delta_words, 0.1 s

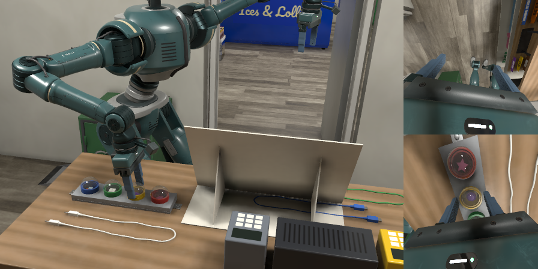R -180 667 1036, 14 99 -3, -22 0 -97, 58. L 391 397 1585, 0 100 0, -54 0 -84, 110. Base. Camera 1492, 0 43 90, 100 -1 0

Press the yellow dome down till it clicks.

R right 1 up 8 tipleft 3 open 7 L right 0
